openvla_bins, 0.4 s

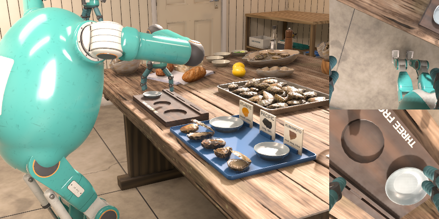R -29 -95 1742, 4 95 32, -94 -7 33, 109, tips 0 -64 146, 12 63 147, -12 62 147. L -318 -369 1803, 4 95 31, 67 20 -71, 126, tips 0 75 145, 12 -74 147, -12 -74 147. Base. Camera 531, -4 -95 -31

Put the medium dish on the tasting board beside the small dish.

166 142 65 129 136 130 223 128 128 128 128 128 128 128 128 128 128 128 128 128 128 128 255 128 128 128 128 128 128 128 128 128 128 128 128
